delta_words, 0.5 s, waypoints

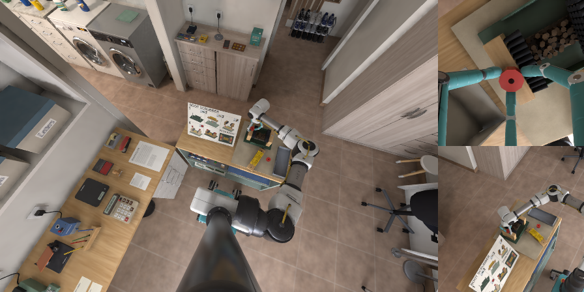R 265 1054 559, 1 100 0, 19 0 -98, 32, tips 0 -22 199, 19 11 199, -20 11 199. Base. Camera 1185, 0 93 36, 100 0 0

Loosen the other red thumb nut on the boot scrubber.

R up 1 cw 42 open 9t500496500i505502500m497502500 B500500500
